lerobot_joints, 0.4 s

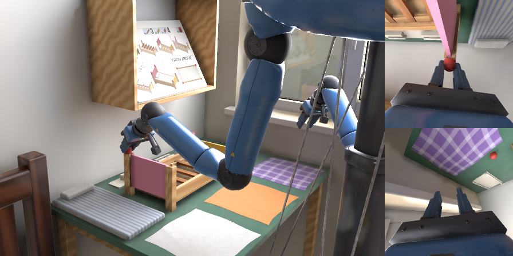R joints 8 -3 135 0 -96 -1, 482 -275 953, 57 -8 -82, 13 99 0, 38. L joints 31 5 113 11 -74 -14, 549 443 922, 69 19 -70, -26 97 0, 25. Torso joints 653. Base. Camera -739 779 1399, 87 -39 -29, -41 -91 2
{"right_j1.pos": 8.4, "right_j2.pos": -3.2, "right_j3.pos": 134.7, "right_j4.pos": 0.4, "right_j5.pos": -96.4, "right_j6.pos": -0.5, "right_grip.pos": 40, "left_j1.pos": 30.6, "left_j2.pos": 5.2, "left_j3.pos": 113.1, "left_j4.pos": 11.2, "left_j5.pos": -73.9, "left_j6.pos": -14.2, "left_grip.pos": 26, "t1.pos": 652.9, "forward.pos": 0.0, "left.pos": 0.0, "turn_left.pos": 0.0}

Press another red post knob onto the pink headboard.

{"right_j1.pos": 8.1, "right_j2.pos": -2.9, "right_j3.pos": 134.5, "right_j4.pos": 0.1, "right_j5.pos": -96.6, "right_j6.pos": -0.3, "right_grip.pos": 40, "left_j1.pos": 30.6, "left_j2.pos": 5.1, "left_j3.pos": 111.3, "left_j4.pos": 11.5, "left_j5.pos": -73.2, "left_j6.pos": -14.3, "left_grip.pos": 0, "t1.pos": 652.3, "forward.pos": -0.1, "left.pos": -0.1, "turn_left.pos": 0.0}
